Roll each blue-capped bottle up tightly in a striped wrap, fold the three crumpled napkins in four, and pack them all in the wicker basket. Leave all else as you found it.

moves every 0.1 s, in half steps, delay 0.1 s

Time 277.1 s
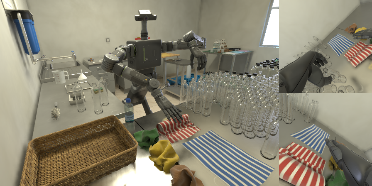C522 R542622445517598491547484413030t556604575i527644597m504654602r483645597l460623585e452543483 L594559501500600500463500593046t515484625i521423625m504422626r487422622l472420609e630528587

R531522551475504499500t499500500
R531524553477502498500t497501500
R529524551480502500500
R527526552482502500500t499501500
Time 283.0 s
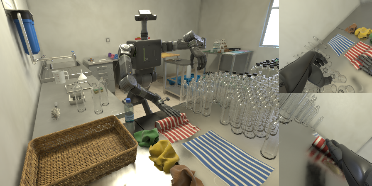C522 R553652483524582448539443428030t555604574i526644597m504654602r483645598l460623585e476581496 L594559502500600500463500593046t515484625i521423625m504422626r487422622l472420609e630528587

R509506482
R510506480
R511506482e507492496
R511506482l501493507e509492496
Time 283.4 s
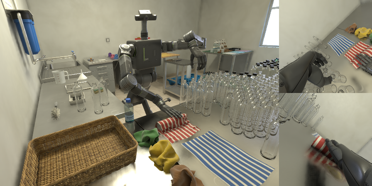C522 R555652480523582448540443428030t555604574i526643597m504654602r483645598l460624584e477580496 L594559501500600500463500593046t515484625i521423625m504422626r487422622l472420609e630528587

R509506482
R509506482i501500500
R509504482i501501499l501493507
R507504486
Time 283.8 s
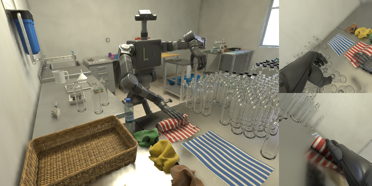C522 R558652475523582448540443428029t555604574i527642598m504654602r483645598l460623585e478579495 L594559501500600500463500593046t515484625i521423625m504422626r487422622l472420609e630528587

R506504489i500501499
hold
Rl500495505
hold
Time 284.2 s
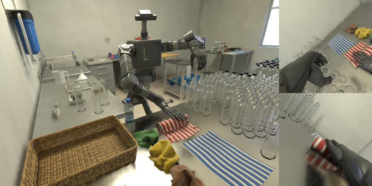C522 R559652473523582448540443428030t555604574i527643597m504654602r483645598l460621586e479578495 L594559501500600500463500593046t515484625i521423625m504422626r487422622l472420609e630528587

hold
Rl500496504
R498506500
R501506496
R504504491l500497504
R505504487
R507504484
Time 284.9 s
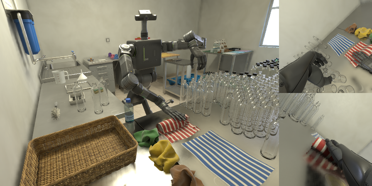C522 R560652472523582448540443428030t555604574i527643597m504654602r483645598l460622586e479578495 L594559501500600500463500593046t515484625i521423625m504422626r487422622l472420609e630528587

R509504482l500496504
R509504482e510496500
R508504480e512494500
R508504480l499498502
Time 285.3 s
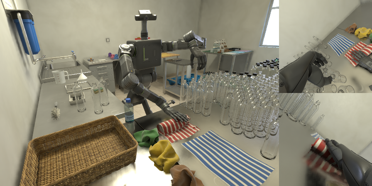C522 R561652469523582448540443428030t556604574i527643597m504654602r483645598l460621587e480578495 L594559502500600500463500593046t515484625i521423625m504422626r487422622l472420609e630528587

R507504482l499499501
R505504485
Rt501500501l500501500
Rt499500501
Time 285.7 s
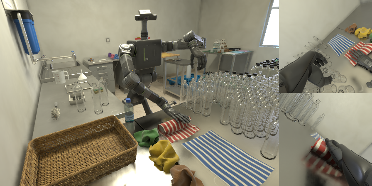C522 R564652465524583449540444428030t556604574i527643597m504654602r483645598l460620588e482577495 L594559501500600500463500593046t515484625i521423625m504422626r487422622l472420609e630528587

Rt497501501l501500500
Rt497501501l501500500
Rl501499500
hold
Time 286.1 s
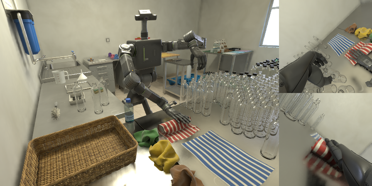C522 R564652465523583449540444428030t558603574i527643597m504654602r483645598l460622586e482577495 L594559501500600500463500593046t515484625i521423625m504422626r487422622l472420609e630528587

hold
Rt497501501l500501500
hold
Rt496501500l500501500
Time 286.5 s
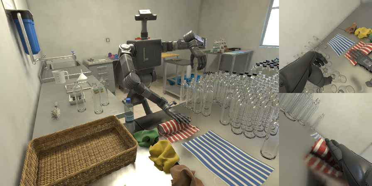C522 R564653465524583449540444427031t557603574i527644596m504654602r483645598l460622585e482577495 L594559501500600500463500593046t515484625i521423625m504422626r487422622l472420609e630528587

Rt494502500l500499501
Rt493503500l500498502
Rt495502501
R496504501t496501500 L498498500
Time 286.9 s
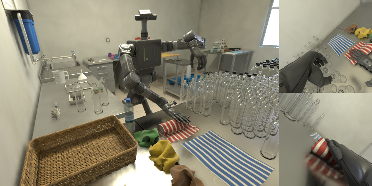C522 R564652464523582448540444428029t555604574i527643597m504654602r483645598l460624585e482577495 L594559502500600500463500593046t515484625i521423625m504422626r487422622l472420609e630528587

R496498503t501499500l501499500
R495490505t499500500l501499500
R492484512t496501501l500500498
R487480519t500501500l500499499
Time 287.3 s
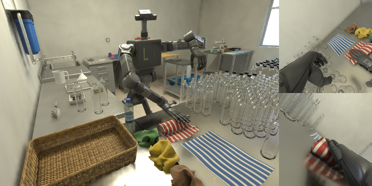C522 R563651465523583449540444428030t555604574i527643597m504654602r483645598l461621588e482576494 L594560501500600500463500593046t515484625i521423625m504422626r487422622l472420609e630528587

R485482527t501500500l499502496
R484490532t502499499e491498496
R484498534t501500500e494502499
R484502532e496506503
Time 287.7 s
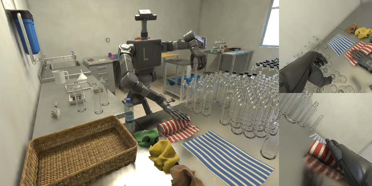C522 R561649470524583449540444427029t555604575i527643597m504654602r483645598l461620589e479576493 L594559501500600500463500593046t515484625i521423625m504422626r487422622l472420609e630528587

R485506527
R488508523
R493506514
hold
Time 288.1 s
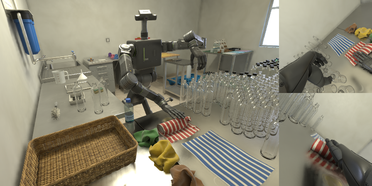C522 R558650475524583449540444427030t556604574i527643597m504654602r483645598l460621588e478577494 L594559501500600500463500593046t515484625i521423625m504422626r487422622l472420609e630528587

hold
hold
R500504502
R498510502
R498512502
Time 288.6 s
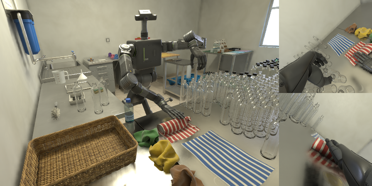C522 R558651475524583449540444427030t556604574i527643597m504654602r483645598l460621588e478577494 L594559501500600500463500593046t515484625i521423625m504422626r487422622l472420609e630528587

R500510500l500499500
R503508493l500499500
R505506487l500499500
R508506480l501499500
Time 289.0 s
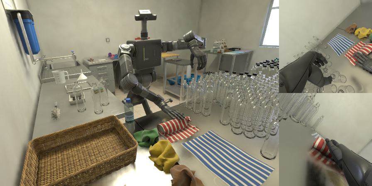C522 R558652475524582448540443428030t556604574i527644596m504654602r483645598l460623585e478579495 L594559502500600500463500593046t515484625i521423625m504422626r487422622l472420609e630528587

R510506478l501499499
R512504477l500499499e509492496
R511502475l500498499e511492496
R511502475e510494498
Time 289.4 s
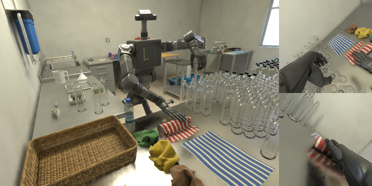C522 R560652471523582448540443428030t556604574i527644596m504654602r483645598l460625582e480578495 L594559501500600500463500593046t515484625i521423625m504422626r487422622l472420609e630528587

R512502477l500499502e508496500
R512500477i500499502l500499503e510496500
R511500475l500498503
R511500475i500498503
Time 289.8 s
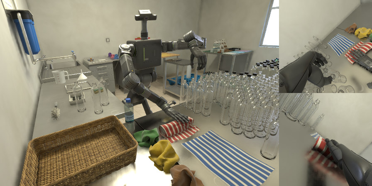C522 R563653466524583449540444427031t556604574i527645595m504654602r483645598l460624582e482577495 L594559501500600500463500593046t515484625i521423625m504422626r487422622l472420609e630528587

R511502475i499496504l500500502
R511504475i499496505
R511502475i500497503
R508502480l500499501
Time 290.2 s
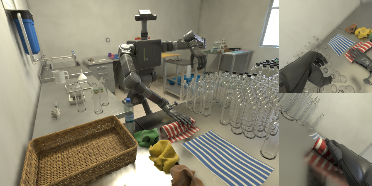C522 R566652460524583449540444427030t556604574i526643597m504654602r483645598l460625583e484577495 L594559501500600500463500593046t515484625i521423625m504422626r487422622l472420609e630528587

R507504484l500499500
R504504491i500500499
Ri500501498
Ri500502498l501499500
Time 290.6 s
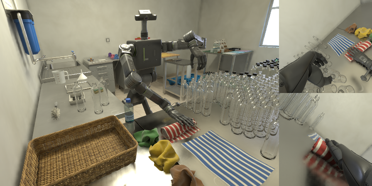C522 R567652457523582448540444428029t556604574i527642599m504654602r483645598l459624584e485576495 L594559501500600500463500593046t515484625i521423625m504422626r487422622l472420609e630528587

Rl501499500
Rl501499500
Rl501499499
Rl500500498
hold
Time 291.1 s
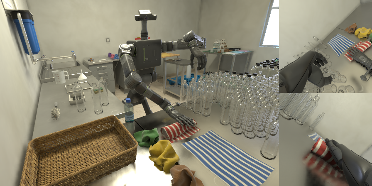C522 R567652457523583449540444428030t556604574i527644597m504654602r483645598l460624584e485577495 L594559501500600500463500593046t515484625i521423625m504422626r487422622l472420609e630528587

R498496500l500499501
R496486503l500498503
R493478507i500499502l500498503e494486489
R491474514i500499501e491484487
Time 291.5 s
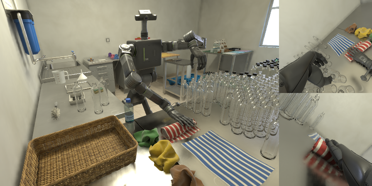C522 R567652457524583449540444427030t556604574i526644596m504654602r483645598l460623584e485576495 L594559501500600500463500593046t515484625i521423625m504422626r487422622l472420609e630528587

R488480521e490490490
R487488527i500501498l500501500e489496494
R484494530i501503497e489502498
R484500530i501503497e490504502
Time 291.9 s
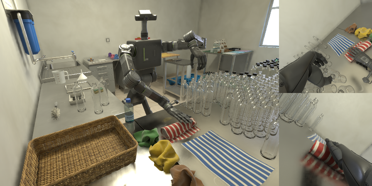C522 R565648461524583449540444427029t556604574i526641600m504654602r483645598l460622586e482574493 L594559501500600500463500593046t515484625i521423625m504422626r487422622l472420609e630528587

R485502527
R489504525i500502498
R491504516
hold
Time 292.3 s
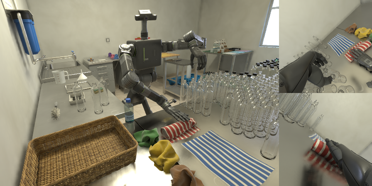C522 R563649466524583449540444427030t556604574i527644597m504654602r483645598l460623586e480575493 L594559501500600500463500593046t515484625i521423625m504422626r487422622l472420609e630528587

Ri500499500
Ri500499501
Ri500499501
R500500502
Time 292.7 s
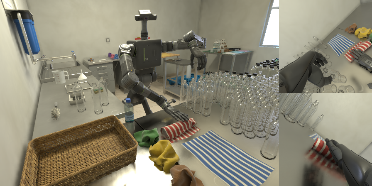C522 R562650467524583449540444427030t556604574i527644596m504654602r483645598l460623586e480575493 L594559501500600500463500593046t515484625i521423625m504422626r487422622l472420609e630528587

R500508502
R498516502
R498516502
R500510500
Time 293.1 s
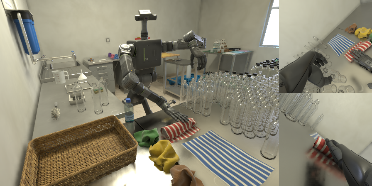C522 R562652467524583449540444427030t556604574i527644596m504654602r483645598l460623585e481577494 L594559501500600500463500593046t515484625i521423625m504422626r487422622l472420609e630528587

R503506495
R508504488i500498502l500499501
R511502482i500498503
R512502477i500498503l500498502e514494499
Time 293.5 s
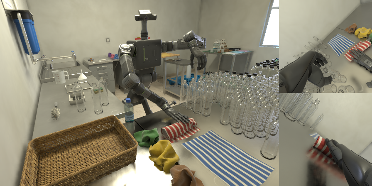C522 R563652465524582449539443428030t556604574i527645595m504654602r482645597l460624583e481577495 L594559501500600500463500593046t515484625i521423625m504422626r487422622l472420609e630528587

R512502477i500497503e514494499
R512504477i500497503l501497503e512496500
R511504475i500497503e513498502
R511502475l501496504
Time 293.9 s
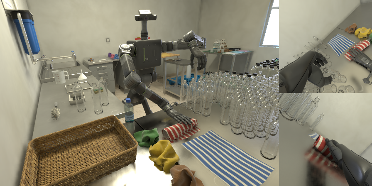C522 R566652460524582448539443428030t556604574i526644596m504654602r482645597l460624583e484577495 L594560501500600500463500593046t515484625i521423625m504422626r487422622l472420609e630528587

R512502477
R512502477l501497504
R512502477
R514502477i501499501
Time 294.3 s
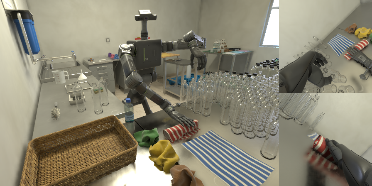C522 R569652454524583449540444428029t556604574i526643598m504654602r482645597l460623585e486576495 L594559501500600500463500593046t515484625i521423625m504422626r487422622l472420609e630528587

R512502477l500497503
R512502477
R510502480l500498503
R509502484i500501500l500499502
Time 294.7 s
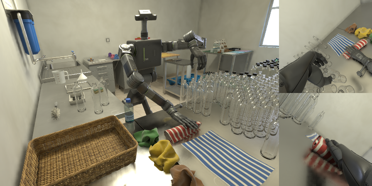C522 R571652449524583449540444427029t556604574i527642598m504654602r482645597l460621586e489576496 L594559501500600500463500593046t515484625i521423625m504422626r487422622l472420609e630528587

Ri500501499
R500502500
Rl500499501
Ri500499500l500501499
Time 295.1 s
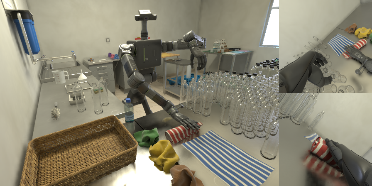C522 R572652448524582449539444427030t556604574i527643597m504654602r482645597l460621588e490576496 L594559502500600500463500593046t515484625i521423625m504422626r487422622l472420609e630528587

Ri500499500l500502498
R496508503i500499500l500502498
Ri500499499
R496506503i500499499
R497500505i500499498l500500499
R495492505l500500499e498488492
R492484512i500502495
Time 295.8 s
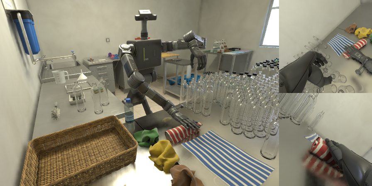C522 R572651448524583449539444427029t556604574i526642599m504654602r482645597l460623585e490576496 L594559501500600500463500593046t515484625i521423625m504422626r487422622l472420609e630528587

R489478516i500503498l500499500
R487482525i500501500l500499500
R485488527i500499502l499502497
R484496530l499503496
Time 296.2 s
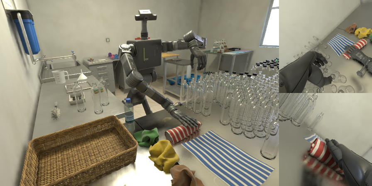C522 R570648451524583449540444427030t556604574i527644596m504654602r482645597l461619590e487573494 L594559501500600500463500593046t515484625i521423625m504422626r487422622l472420609e630528587

R484500530
R485504527
R488506521
R495502513
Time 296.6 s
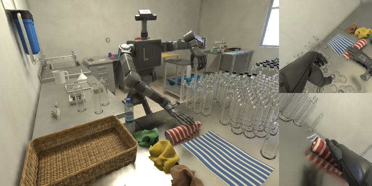C522 R567649457524583449540444427030t556604574i527643597m504654602r482645597l460620589e484574493 L594559501500600500463500593046t515484625i521423625m504422626r487422622l472420609e630528587

hold
hold
hold
R501506506
R500514510e511506506
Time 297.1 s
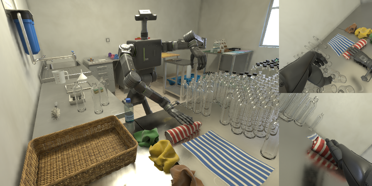C522 R567649458524583449540444427030t556604574i527643597m504654602r482645597l460620589e483575494 L594559501500600500463500593046t515484625i521423625m504422626r487422622l472420609e630528587

R500516510
R500510502
R503506495l500502497
R505504487l501500500
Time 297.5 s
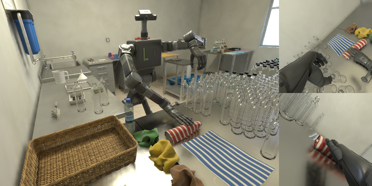C522 R567652459524582449539444428030t556604574i526644595m504654602r482645597l460622587e485576495 L594559501500600500463500593046t515484625i521423625m504422626r487422622l472420609e630528587

R510504480i500499502l500500499
R513504475l500500499
R513504475l500500498
R513502473l500500498
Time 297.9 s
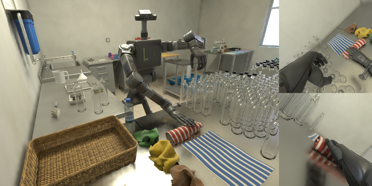C522 R570652454524582448540443428030t556604574i527644597m504654602r482645597l460623585e487576495 L594559501500600500463500593046t515484625i521423625m504422626r487422622l472420609e630528587

R513504473l500500497
R513502473l499501496
R513502473l499501495
R513500473l499500497e522498506
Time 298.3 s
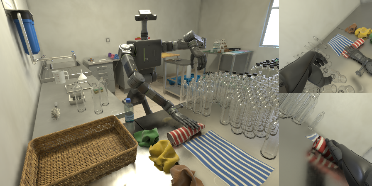C522 R573652449524583449540444427030t556604574i526644596m504654602r482645597l460624581e490577497 L594559501500600500463500593046t515484625i521423625m504422626r487422622l472420609e630528587

R515498473l500499503e526498507
R513498473e524500509
R513500473i501498501e523504512
R515500473i501498502l501498503e526504515
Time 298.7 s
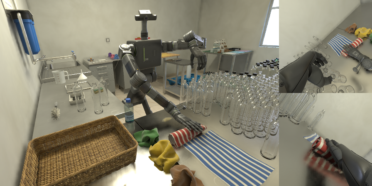C522 R576652443524583449540444427030t556604574i526644596m504654602r482645597l460624583e494576498 L594559501500600500463500593046t515484625i521423625m504422626r487422622l472420609e630528587

R515498473
R513498475
R512498477
R509498482
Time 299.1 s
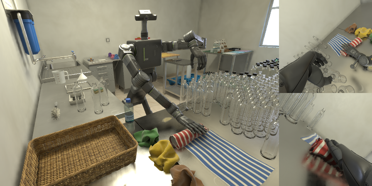C522 R579652437524583449540444427030t556604574i527643597m504654602r482645597l460622585e499577501 L594559501500600500463500593046t515484625i521423625m504422626r487422622l472420609e630528587

R504498489
hold
Rt499500500i499500500
hold
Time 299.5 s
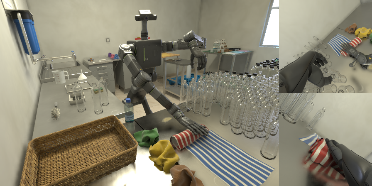C522 R580652435524583449540444427030t556604574i527643597m504654602r482645597l460622585e502578503 L594559501500600500463500593046t515484625i521423625m504422626r487422622l472420609e630528587

hold
R498488502
R497480505
R493474514t501500500
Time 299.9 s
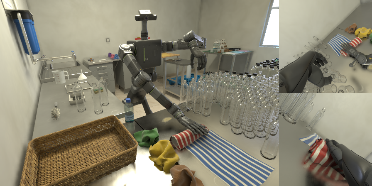C522 R580651435524583450540444427030t555604574i526643597m504654602r482645597l460622585e501578502 L594559501500600500463500593046t515484625i521423625m504422626r487422622l472420609e630528587

R486476523
R482482532
R480490535e474488483
R481498537e481492487
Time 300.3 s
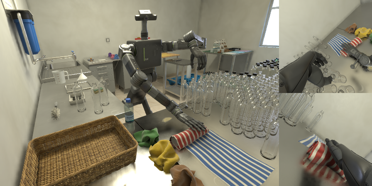C522 R577648440524583449540444427030t556604574i526643597m504654602r482645597l460622585e495574497 L594559501500600500463500593046t515484625i521423625m504422626r487422622l472420609e630528587

R482500534
R484504530
R487504525
hold
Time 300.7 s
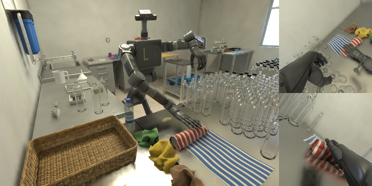C522 R574649446524583449540444427030t556604574i526643597m504654602r482645597l460622585e491573495 L594559501500600500463500593046t515484625i521423625m504422626r487422622l472420609e630528587

R495500507
hold
hold
R500498500
hold
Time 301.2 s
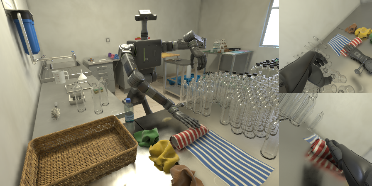C522 R573649448524583449540444427030t556604574i526643597m504654602r482645597l460622585e490574495 L594559501500600500463500593046t515484625i521423625m504422626r487422622l472420609e630528587

hold
R493496516
R488496529
R484496540
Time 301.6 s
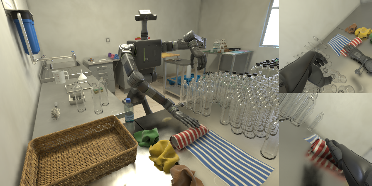C522 R572649449524583449540444427030t556604574i526643597m504654602r482645597l460622585e489574495 L594559501500600500463500593046t515484625i521423625m504422626r487422622l472420609e630528587

R482496544
R479496547e485498495
R479496549e487498495
R482494542e489500496
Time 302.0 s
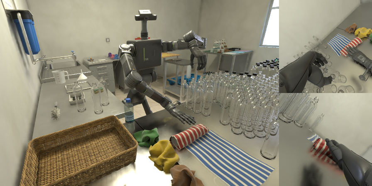C522 R569648458524583449540444427030t556604574i526643597m504654602r482645597l460622585e486574494 L594559501500600500463500593046t515484625i521423625m504422626r487422622l472420609e630528587

R485496536e489504498
R492496522e496502501
hold
hold
